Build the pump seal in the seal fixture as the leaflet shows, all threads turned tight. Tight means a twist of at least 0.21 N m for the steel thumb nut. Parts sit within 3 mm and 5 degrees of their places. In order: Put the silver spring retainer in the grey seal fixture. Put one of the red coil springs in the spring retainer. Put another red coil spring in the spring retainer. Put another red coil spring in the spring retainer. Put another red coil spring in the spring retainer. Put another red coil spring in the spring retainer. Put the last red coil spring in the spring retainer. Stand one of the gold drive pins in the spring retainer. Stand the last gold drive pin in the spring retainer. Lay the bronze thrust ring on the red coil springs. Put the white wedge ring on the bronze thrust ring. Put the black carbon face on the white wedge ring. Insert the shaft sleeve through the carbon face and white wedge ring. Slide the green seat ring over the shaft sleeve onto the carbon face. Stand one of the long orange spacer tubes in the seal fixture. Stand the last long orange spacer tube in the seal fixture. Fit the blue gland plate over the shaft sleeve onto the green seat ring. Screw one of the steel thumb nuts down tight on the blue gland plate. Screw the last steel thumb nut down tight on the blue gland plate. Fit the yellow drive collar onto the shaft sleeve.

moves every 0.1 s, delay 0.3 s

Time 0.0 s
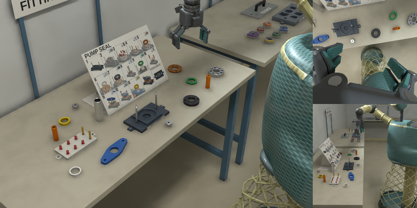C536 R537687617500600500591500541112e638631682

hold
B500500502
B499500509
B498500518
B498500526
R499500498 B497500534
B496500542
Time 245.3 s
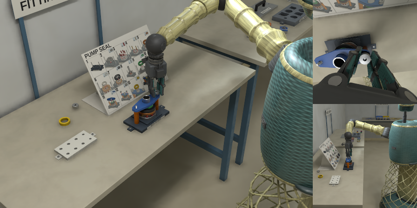C536 R503749624501600500597499526027e581675714

R500499499500546500500
R500499499500532500500
R500499499500513500500
R500499499500503500500
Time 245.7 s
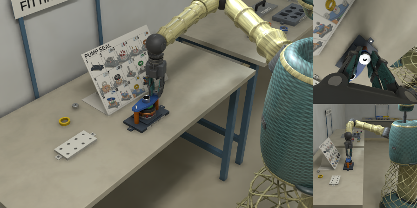C536 R503749624501600500593499464027e581675714

hold
R500499499500500500510
R500499499500497500500
R500499499500493500500
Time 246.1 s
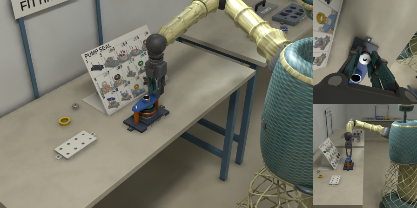C536 R503749624501600500584499446027e581675714

R500500499500479500500
R500500499500462500500
R500500500500453500500
R500500500500451500500e500505501
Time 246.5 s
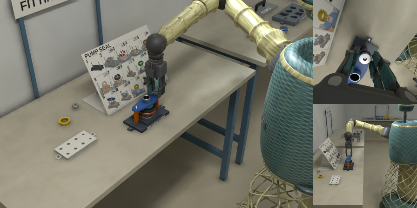C536 R503749624501600500589499454038e581675714

R500500499500452500500
R500500499500451500500
R500499499500451500500
R501499500500451500500
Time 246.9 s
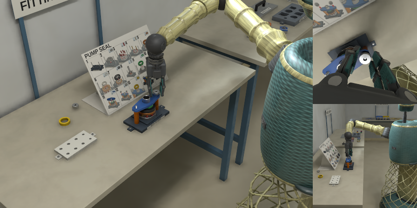C536 R503749624501600500597500522037e581675714

R501499500500451499500e500504501
R500500499500451499500
R500501499499451500500
R500499499499451500500
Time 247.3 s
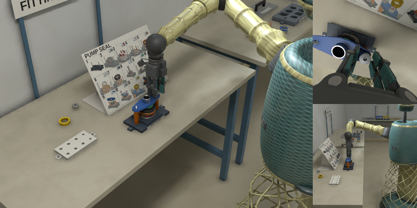C536 R503749624501600500548500588037e581676714

R501499500500455500500
R500500500500473500500
R500500499
hold
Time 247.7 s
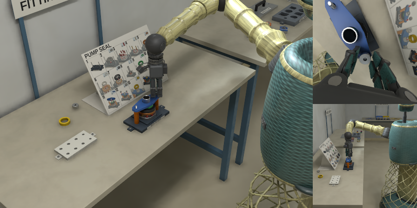C536 R503749624501600500485501599037e581677714

hold
R500499500500504500487
R500500500500510500500
R500500499500526500500e499503500
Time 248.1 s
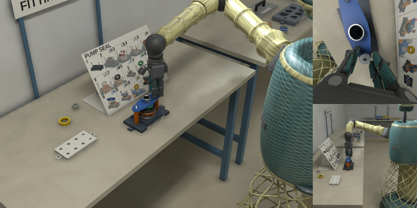C536 R503749624501600500470501596037e581677714

R500500499501541500500
R500500499501548500500
R500500499501549500496
R500500499501549500500
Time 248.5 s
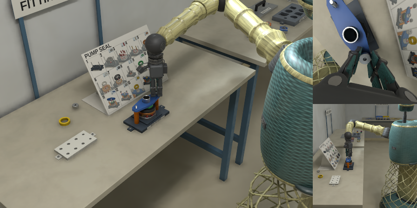C536 R503749624501600500508500600028e581677714

R500500499501546500500
R500500499500535500500
R500500499500523500500e500502500
R500500499500518500500
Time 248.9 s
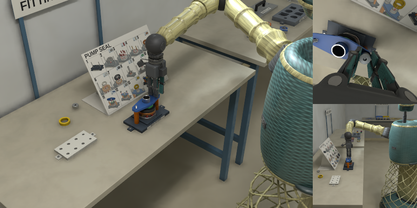C536 R503749624501600500572500569027e581676714

R500500499500516500500
R500500499500516500500
R500500499500517500500
R500500499500519500500
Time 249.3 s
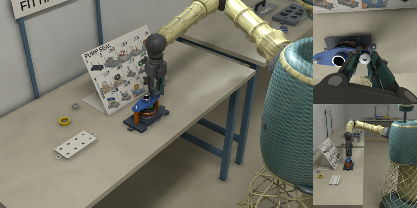C536 R503749624501600499589500546027e581676714

R500500499501521500500
R500500499501522500500
R500500499500522500500
R500500499500523500500e499503500
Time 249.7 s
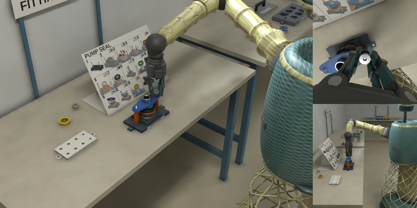C536 R503749624501600499598499520027e581675714

R500500499500523500500
R500500499500522500500
R500500499500522500500
R500500499500496500500
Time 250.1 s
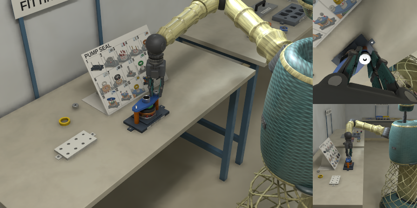C536 R503749624501600500598499481027e581675714

hold
hold
hold
hold
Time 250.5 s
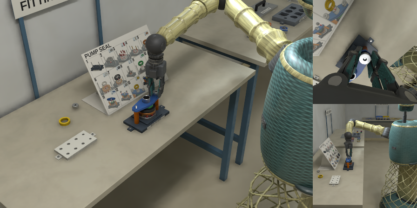C536 R503749624501600500597499476028e581675714

R500499499500502500490
R500499499500505500500
R500499499500510500500
R500499499500513500500
R500499499500509500500
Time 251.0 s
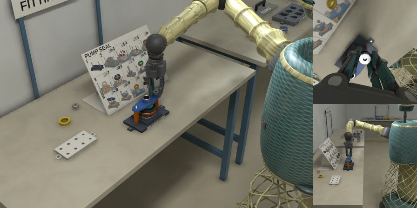C536 R503749624501600500597499475027e581675714

hold
hold
hold
hold
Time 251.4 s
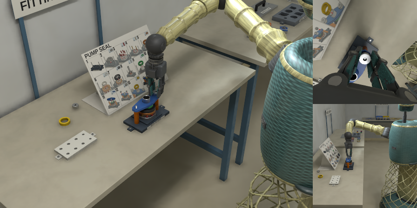C536 R503749624501600500592499462027e581675714

R500499499500506500500
R500499499500509500500
R500499499500507500500
hold
hold
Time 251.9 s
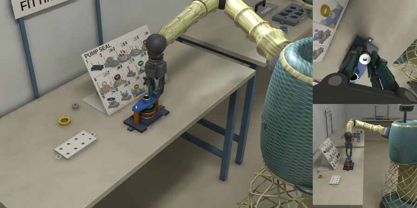C536 R503749624501600500590499456027e581674714

R500499499500501500510
hold
hold
hold
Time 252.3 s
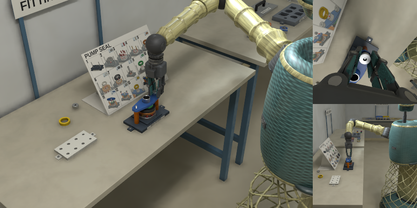C536 R503749624501600500589499455027e581674714

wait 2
R500498500
R500493500e500496501
R501485499e500487501
R501479499e500479500
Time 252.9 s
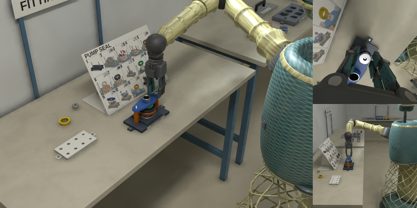C536 R503749624501600500589499454037e581674714

R500474499e501477500
R500475499e501478500
R500479500e500481500
R500480500e500480500
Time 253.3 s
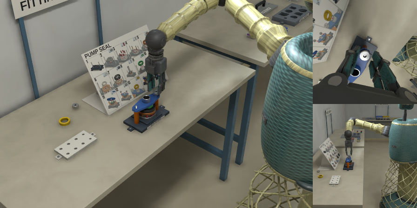C536 R503741624501600500589499454037e581666714

R500481500e500480500
R501481499e500481500
R501480499e500481500
R500480499e500480500
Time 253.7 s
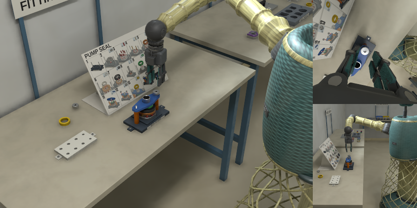C536 R503731624501600500589499454037e582658714

R500484499e499482500
R500490499e499486500
hold
hold
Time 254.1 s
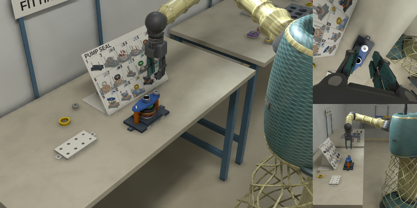C536 R503723624501600500589499454037e581649714

R500499500
hold
hold
B500500502
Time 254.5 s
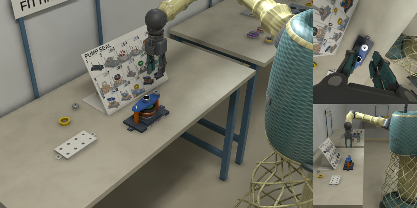C536 R503722624501600500589499454037e581648714

B502500507
B504500515
B505500524
R499500498 B507500532
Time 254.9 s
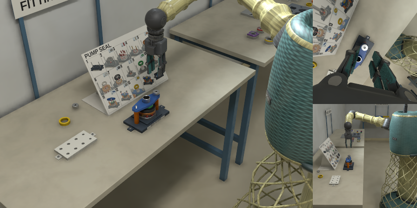C536 R503721623501600500589499454037e579648713

B509500540
R499499498 B510500548
R499500498 B512501555
B514501560
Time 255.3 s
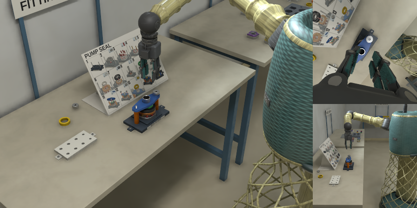C536 R495722613501600500592499460037e567648708

R500500498 B515501565
B515501570
B516501574
B517501577
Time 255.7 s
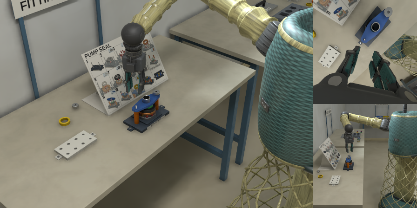C536 R478722581501600500598499478037e526647685

R500499498 B518501579
B518502581
B518502581
B518502579
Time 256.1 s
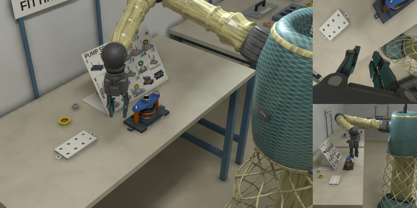C536 R468722545501600500600499498037e497647660

B518501577
B517501575
B516501572
B515501569
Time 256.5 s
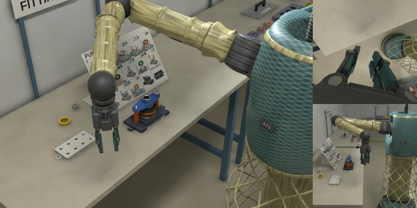C536 R465722493501600500597499526037e459647606

B514501562
B513501557
B511501551
R501500501 B510501544
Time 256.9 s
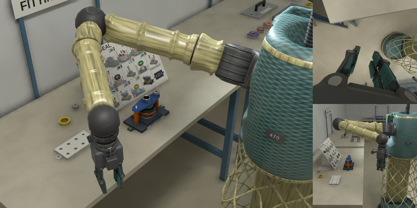C536 R472722457501600501590499544037e445647573

B508501536
R500499501 B506501528
B504501520
R500499502 B503501511
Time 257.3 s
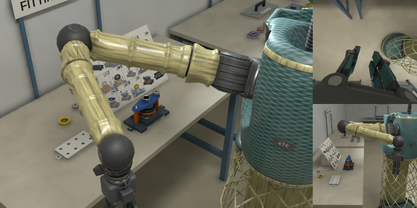C536 R482722429501600501582499558037e438647539

hold
hold
hold
hold
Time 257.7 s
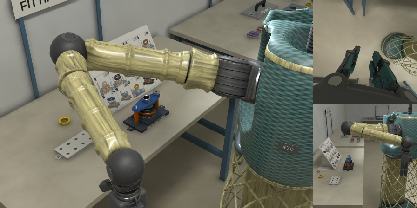C536 R488722418500600501578499563037e436647526

hold
B500500499
B500500493
B500500484
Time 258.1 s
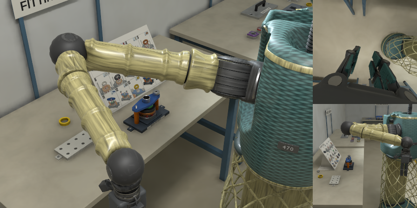C536 R488722419501600500578499563037e436648526

B500500475
R500499502 B500500466
B500500457
R500500501 B500500450
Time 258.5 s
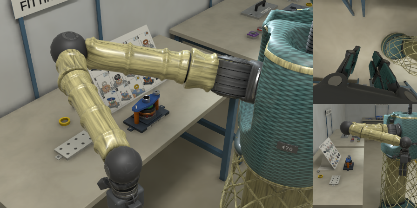C536 R484722423500600501580499560037e437647534

B500500443
B500500437
R501499501 B501500432
B501500427
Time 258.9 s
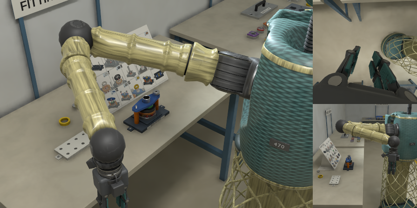C536 R473722440501600500586499551037e439648554

B500500423
B500500421
R501499501 B500500421
B500500421
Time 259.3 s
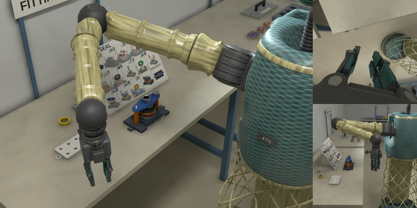C536 R458722478501600500596499529037e454648602

B501500421
B501500424
B500500427
B500500431
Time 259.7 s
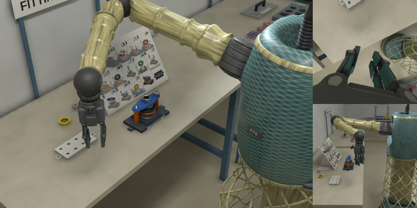C536 R452722520501600500600499505037e479648641

R501499499 B501500437
B501500443
B500500450
R500500498 B500500458
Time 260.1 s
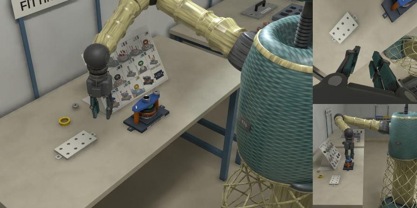C536 R456722557501600500599499483037e507648668

B500500466
R500499498 B500500475
B500500484
R499500498
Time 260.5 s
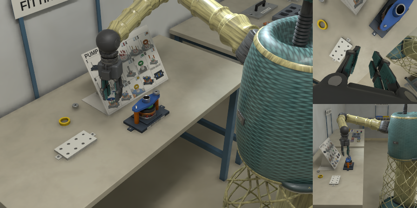C536 R462722579501600500595499470037e524648680

hold
hold
hold
R501499499
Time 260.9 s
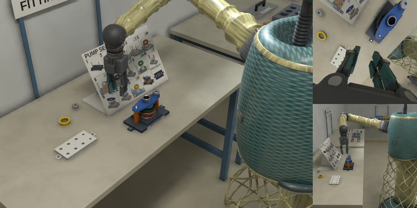C536 R465722587501600500594499465037e532648685

hold
hold
R494502501501499500507
R486505503502498500500
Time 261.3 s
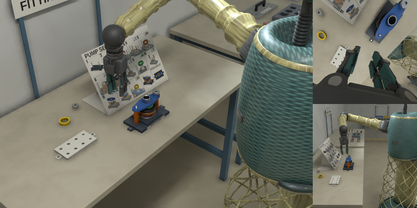C536 R465722587501600500594499465037e532647685

R477508506503497500500
R470511509504495500500
R465514513505493499500
R462517516506492500500
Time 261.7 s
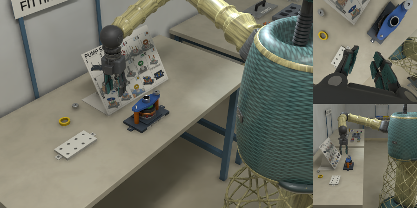C536 R462723587501600501594500466044e530647683

R461519519507491500500
R463519520508490500500
R464521522509490500500e480504485
R466521523509490500500e482505486
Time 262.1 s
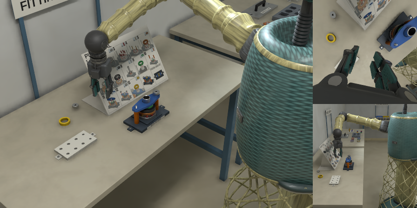C536 R445730594501600510597501477044e519646676

R467522526509489500500e484505487
R468522527509489501500e484507487
R470524528509489500500
R472525529509489500500
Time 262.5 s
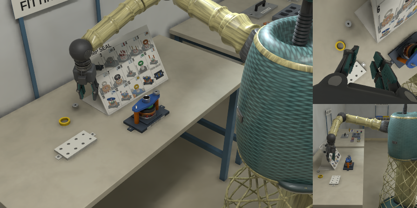C536 R431738602501598521600501490044e513647671

R475526530508490500500
R478526530507491501500
R484525529506494501500
R489522526504496501500
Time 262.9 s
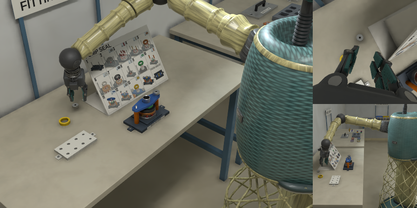C536 R417749615497594533600501507044e506650665

R494518520
R498514516
R500509510
R501505505
